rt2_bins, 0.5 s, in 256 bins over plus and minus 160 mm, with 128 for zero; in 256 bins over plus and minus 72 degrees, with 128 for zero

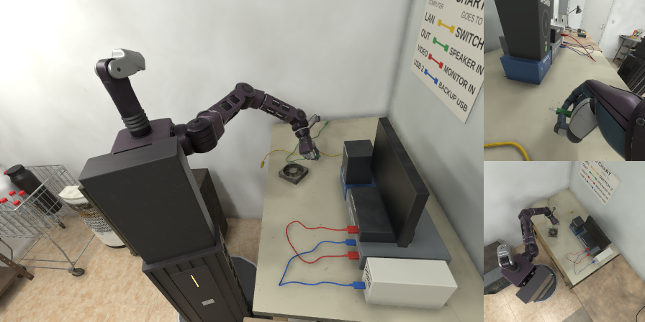R 152 -604 912, -28 -45 -85, -85 52 0, 2, tips 15 27 91, 16 46 92, 6 37 54, -8 34 50, -18 33 45. Base. Camera -642 -239 1632, 79 -4 -62, -19 -97 -18

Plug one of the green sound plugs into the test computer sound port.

0 114 122 141 124 129 129 255 128 128 128 128 128 128 128 128 128 128 129 127 128 129 127 128 128 128
